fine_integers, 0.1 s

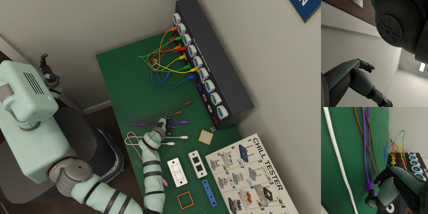R 537 -249 814, 55 -33 -77, 53 85 1, 10, tips 15 23 90, 14 55 92, 5 37 62. L 238 228 1001, 48 -50 72, -5 -83 -55, 81, tips 13 10 103, 18 -89 104, 3 -90 105. Base. Camera 349 -425 1875, 18 25 -95, 81 -58 0
53671,-24925,81383,6743,23652,-2365,972,1466,2342,9016,1445,5497,9176,510,3651,6220,23764,22831,100144,-7390,8682,-28225,8060,1276,1032,10332,1782,-8906,10425,343,-8955,10524,0,0,0

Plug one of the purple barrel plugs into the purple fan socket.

53854,-24906,80663,6473,23721,-2253,1004,1448,2301,9016,1441,5441,9139,539,3654,6215,23768,22824,100145,-7396,8679,-28226,8060,1269,1030,10332,1783,-8901,10427,341,-8950,10525,-1,-2,0
